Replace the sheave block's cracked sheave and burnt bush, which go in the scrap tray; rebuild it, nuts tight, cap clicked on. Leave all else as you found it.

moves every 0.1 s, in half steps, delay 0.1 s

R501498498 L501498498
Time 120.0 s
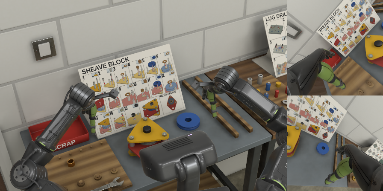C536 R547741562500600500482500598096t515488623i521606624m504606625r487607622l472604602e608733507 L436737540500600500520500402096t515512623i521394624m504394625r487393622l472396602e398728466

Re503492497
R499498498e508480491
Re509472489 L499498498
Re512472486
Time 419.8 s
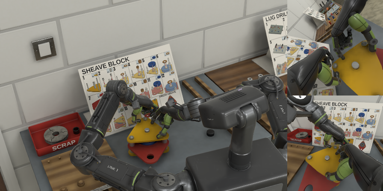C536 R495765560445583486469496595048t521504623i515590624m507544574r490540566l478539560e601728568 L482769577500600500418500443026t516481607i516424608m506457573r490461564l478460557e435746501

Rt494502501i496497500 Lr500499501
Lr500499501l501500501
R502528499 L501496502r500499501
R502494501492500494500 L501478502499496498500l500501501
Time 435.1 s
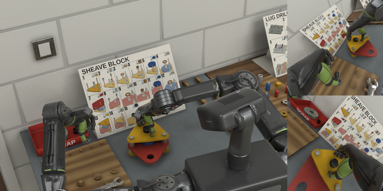C536 R485764559500600501443499582060t515509624i521585626m504583625r487585622l473587609e575715557 L435747531526596495482500402025t516481607i516426608m506456574r490460566l479461560e423741448

R502470499i499500499m500501500
R516450504499502502500i500499500
R538436515496508507500
R565442528495512510500
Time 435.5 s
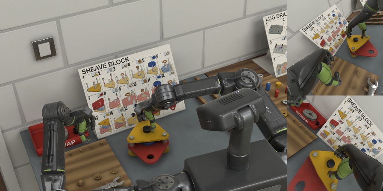C536 R488755561498600499445499584060t515509624i521585625m504584625r487585622l473587609e579712557 L435748531526596495482500402025t516481607i516426608m506456574r490460566l479461560e423741448

R587464538495514510500i500499500
R599482543493514511500
R601488544493514511500
R601490544493514511500
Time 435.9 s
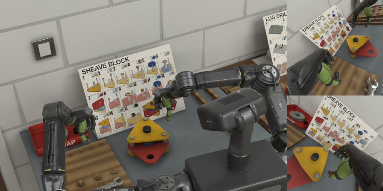C536 R508750570489599495454499589060t515509624i521584625m504584625r487585622l473587609e600712563 L436747531526596495482500402025t516481607i516426608m506456574r490460566l479461560e423741448

R599490543493514511500
R599488543493514511500
R599488543495514510500
R584490537495512510500
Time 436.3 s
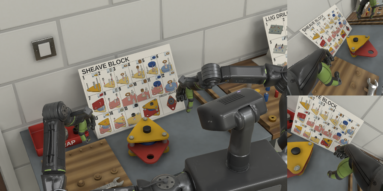C536 R526748578481598492463500593060t515509624i521584625m504584625r487585622l473587609e617715564 L435747531526596495482500402025t516481607i516426608m506456574r490460566l479461560e423741448

R563492527496508507500
R538496515497504503500
R519496507
hold
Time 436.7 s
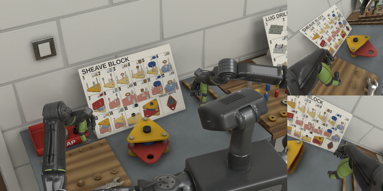C536 R537747583476597491468501595060t515509624i521584625m504584625r487585622l473587609e632719561 L435747531526596495482500402025t516481607i516426608m506456574r490460566l479461560e423741448

hold
R501498498
hold
hold
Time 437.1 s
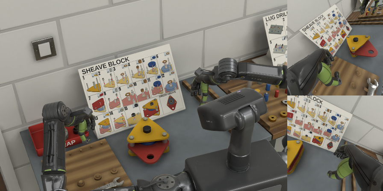C536 R537747583476597491468501595060t515509624i521584625m504584625r487585622l473587609e632719561 L435747531526596495482500402025t516481607i516426608m506456574r490460566l479461560e423741448

hold
hold
hold
hold
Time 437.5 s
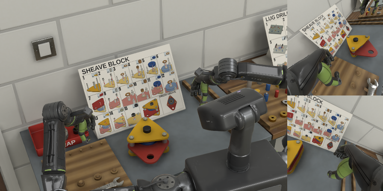C536 R537747583476597491468501595060t515509624i521584625m504584625r487585622l473587609e632719561 L435747531526596495482500402025t516481607i516426608m506456574r490460566l479461560e423741448

done
